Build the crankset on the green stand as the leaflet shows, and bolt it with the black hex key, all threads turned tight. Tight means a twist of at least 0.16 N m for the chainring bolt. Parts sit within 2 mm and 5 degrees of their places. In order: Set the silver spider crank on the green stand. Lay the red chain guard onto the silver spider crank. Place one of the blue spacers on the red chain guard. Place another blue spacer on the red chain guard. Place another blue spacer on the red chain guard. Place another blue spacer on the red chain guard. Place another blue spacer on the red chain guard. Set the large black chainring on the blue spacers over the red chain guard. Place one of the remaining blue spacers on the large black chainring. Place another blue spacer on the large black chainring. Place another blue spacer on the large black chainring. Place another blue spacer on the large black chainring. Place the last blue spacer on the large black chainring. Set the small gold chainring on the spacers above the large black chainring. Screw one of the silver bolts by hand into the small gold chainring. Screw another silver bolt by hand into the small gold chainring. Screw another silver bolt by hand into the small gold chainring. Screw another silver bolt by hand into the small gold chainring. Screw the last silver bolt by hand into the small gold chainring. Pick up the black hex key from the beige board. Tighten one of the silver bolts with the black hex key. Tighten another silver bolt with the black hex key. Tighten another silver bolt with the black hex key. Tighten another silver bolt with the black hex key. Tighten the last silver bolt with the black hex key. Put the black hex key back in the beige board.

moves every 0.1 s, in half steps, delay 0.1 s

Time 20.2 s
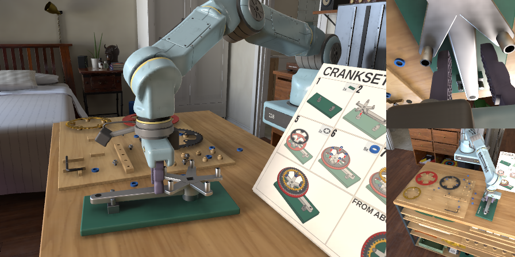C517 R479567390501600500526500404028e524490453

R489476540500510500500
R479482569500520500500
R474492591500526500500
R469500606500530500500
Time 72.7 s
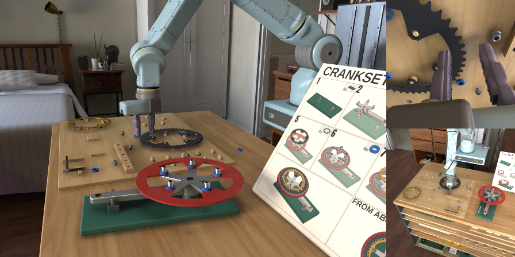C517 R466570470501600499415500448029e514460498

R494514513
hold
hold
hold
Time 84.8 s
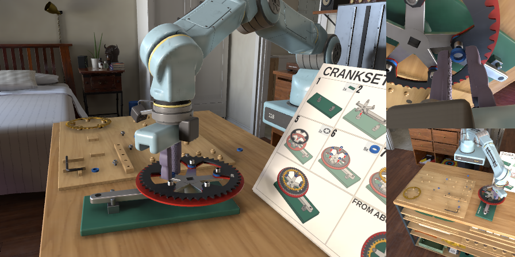C517 R488561382501600500451500413016e531486447

hold
hold
R500506500
R500512500
R500516500
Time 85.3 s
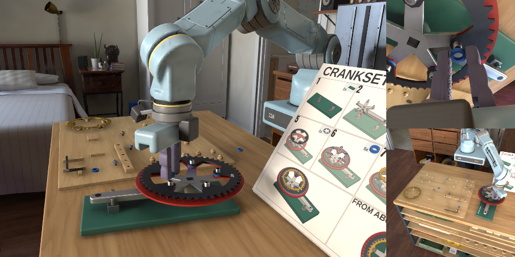C517 R488561382501600499451500413016e531487447

R500514500
R500512500
R499508498
hold
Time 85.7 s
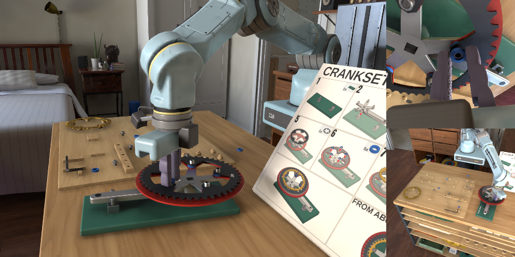C517 R488564382501600499450500413016e531488446

hold
R500500500
hold
R500500500500500500510
R500500500500500500506
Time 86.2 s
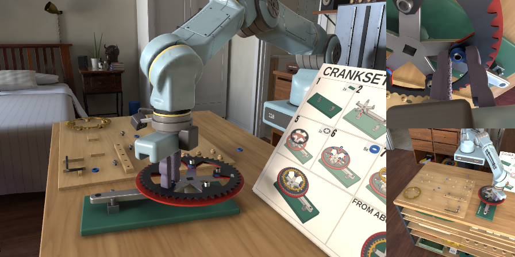C517 R488564382501600499450500413018e531489446

hold
hold
hold
R501496502
R502490503
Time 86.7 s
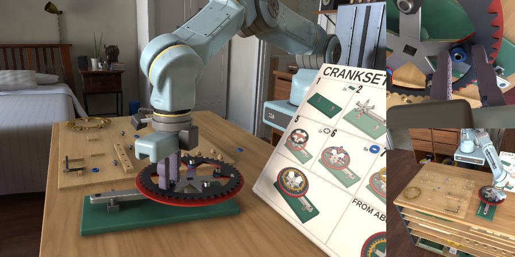C517 R488564382501600500450500413022e531488446

R501480502
R499474506500502500500
R491476527500518500500
R481482554500536500500
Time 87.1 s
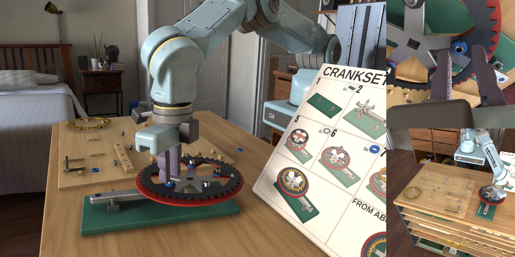C517 R488560383501600499449500414022e531483448

R471494579499554498500
R469504594499566498500
R465512604500572500500
R465514604502572499500
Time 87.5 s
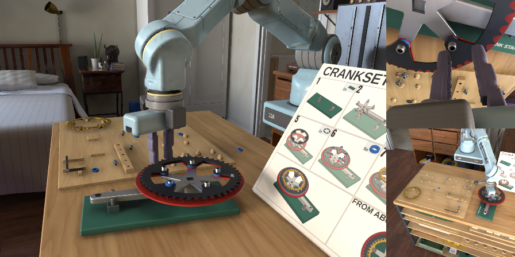C517 R481560404501600499414500449022e527471460

R463514605502572499500
R464514606500572500500
R463514607500574500500e493472537
R463514605500572500500
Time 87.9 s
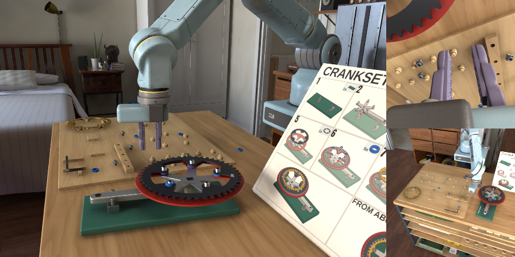C517 R474563424500600498400500495022e524464469

R465514604502572499500
R464514606502572499500
R464514606500572500500
R464516606501572502500
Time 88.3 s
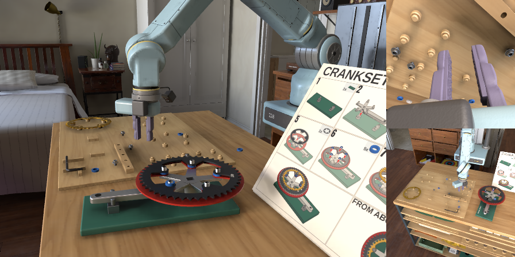C517 R466566450500600499415500553022e521461477

R464514606501572502500
R465514604500570500500
R466514598500566500500
R471514586502560499500
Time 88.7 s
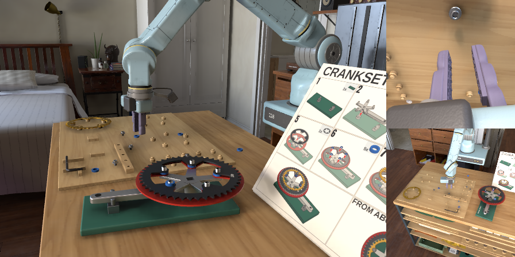C517 R459569469499600500448500586022e517462484

R475516574502552499500
R479516562500542500500
R486520546500530500500
R490522530500520500500
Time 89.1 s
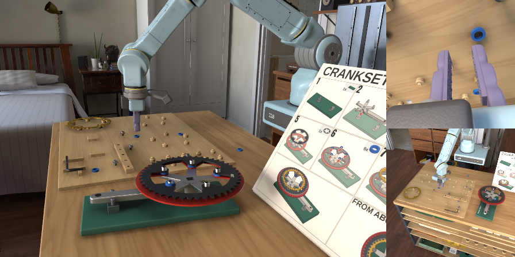C517 R455572485499600500483500598022e514465489

R495516515500510500500
hold
R500500500
R499500498500500500500
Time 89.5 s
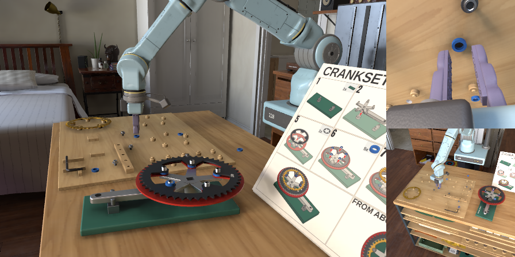C517 R454575488499600500489500599022e513467489

hold
hold
R499516503
R499528503500500500490
R499522503
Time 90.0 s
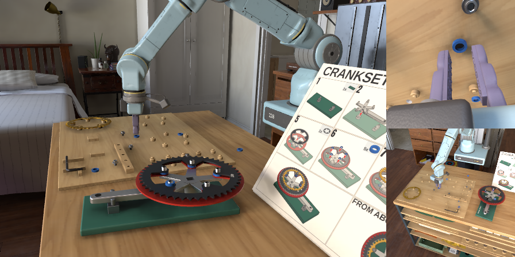C517 R454577488499600500489500599022e511469489

hold
hold
hold
R500500500500500500493
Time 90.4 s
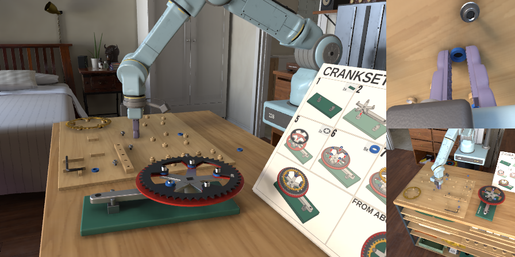C517 R453579488499600500489500599016e511469489

hold
hold
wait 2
R500490500
R502478496
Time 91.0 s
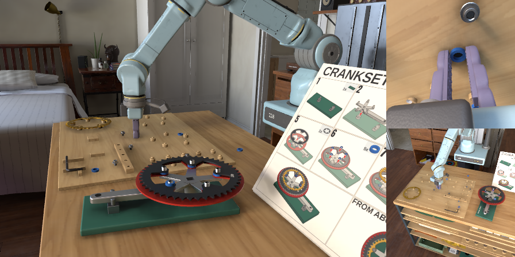C517 R453579488500600500489500599016e511469489

R510468478500502500500
R519466455500504500500
R533472431500504500500
R540476412500506500500
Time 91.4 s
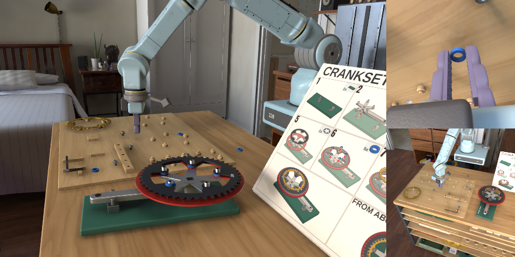C517 R456572481499600500491500600016e517464484

R544482403500506500500
R544484400500506500500
R546486399500506500500
R546486399500506500500
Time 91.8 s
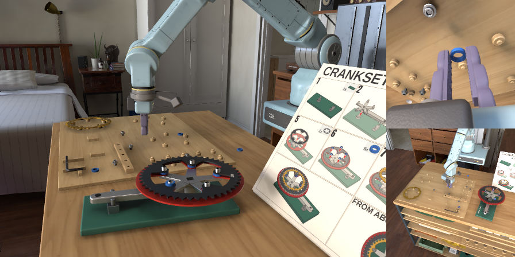C517 R465568460499600500496500600016e526461471

R546486399500508500500e547500436
R546484399500508500500
R548486398500506500500
R544486400500506500500
